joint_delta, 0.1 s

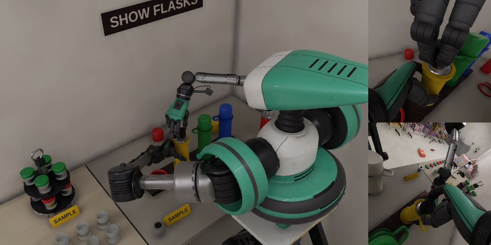R joints 81 18 -82 63 115 -78 -72, 497 14 215, -1 0 -100, -39 92 0, 45, tips 15 16 124, 24 76 126, 7 76 125, -10 40 66, -21 39 60. L joints 73 41 -105 85 135 -13 -5, 499 15 95, -24 -68 -70, -94 33 0, 52, tips 15 -12 124, 24 -78 125, 6 -80 125, -10 -43 56, -22 -42 51. Torso joints 384. Base. Camera -445 666 1116, 65 -47 -60, -60 -80 -3

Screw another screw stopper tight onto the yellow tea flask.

R513370508295505318231492t500503500i500494500m500495500r500500500l500500500 L499501501500501498499485t502465491i498520496m499518495r500500500l501501501 B500500500
